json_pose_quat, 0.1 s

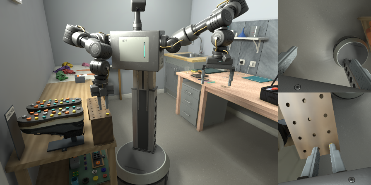R 545 -17 201, 0 0 -100, -64 77 0, 22. L 366 517 328, 0 0 -100, 0 -100 0, 110. Base. Camera 1236 421 569, -89 -31 -34, -33 95 -1
{"right": {"position": [0.545, -0.017, 0.201], "rotation": [0.001, 0.342, -0.940, 0.001], "gripper": 0.022}, "left": {"position": [0.366, 0.517, 0.328], "rotation": [0.000, -1.000, 0.000, 0.000], "gripper": 0.110}, "base": [0.000, 0.000, 0.000]}

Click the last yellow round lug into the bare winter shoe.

{"right": {"position": [0.545, 0.002, 0.194], "rotation": [-0.004, 0.338, -0.941, -0.001]}, "left": {"position": [0.366, 0.516, 0.328]}}
